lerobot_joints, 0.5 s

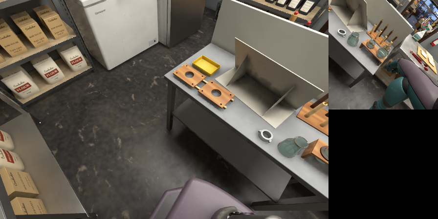R joints 53 9 -32 101 -136 -72 81, 232 -359 1041, 0 0 -100, 100 0 0, 96, tips 15 -12 123, 21 106 124, 4 106 125, -13 107 122, -28 104 102. Torso joints 602. Base. Head 35 57. Camera -2 194 1474, 45 31 -84, 57 -82 0
{"j1.pos": 52.9, "j2.pos": 9.2, "j3.pos": -31.6, "j4.pos": 101.4, "j5.pos": -135.8, "j6.pos": -72.3, "j7.pos": 81.4, "grip.pos": 100, "thumb_x.pos": 14.9, "thumb_y.pos": -12.0, "thumb_z.pos": 123.1, "index_x.pos": 21.1, "index_y.pos": 105.6, "index_z.pos": 124.2, "middle_x.pos": 3.9, "middle_y.pos": 106.3, "middle_z.pos": 125.3, "ring_x.pos": -12.5, "ring_y.pos": 106.7, "ring_z.pos": 121.6, "little_x.pos": -28.1, "little_y.pos": 104.4, "little_z.pos": 102.2, "t1.pos": 601.5, "forward.pos": 0.0, "left.pos": 0.0, "turn_left.pos": 0.0, "pan.pos": 35.0, "tilt.pos": 57.0}

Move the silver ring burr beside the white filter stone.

{"j1.pos": 52.9, "j2.pos": 9.2, "j3.pos": -31.6, "j4.pos": 101.3, "j5.pos": -135.9, "j6.pos": -72.3, "j7.pos": 81.4, "grip.pos": 100, "thumb_x.pos": 14.9, "thumb_y.pos": -12.0, "thumb_z.pos": 123.1, "index_x.pos": 21.1, "index_y.pos": 105.6, "index_z.pos": 124.3, "middle_x.pos": 3.9, "middle_y.pos": 106.3, "middle_z.pos": 125.3, "ring_x.pos": -12.6, "ring_y.pos": 106.7, "ring_z.pos": 121.6, "little_x.pos": -28.1, "little_y.pos": 104.3, "little_z.pos": 102.2, "t1.pos": 601.5, "forward.pos": 31.3, "left.pos": 81.7, "turn_left.pos": -8.0, "pan.pos": 34.8, "tilt.pos": 56.9}
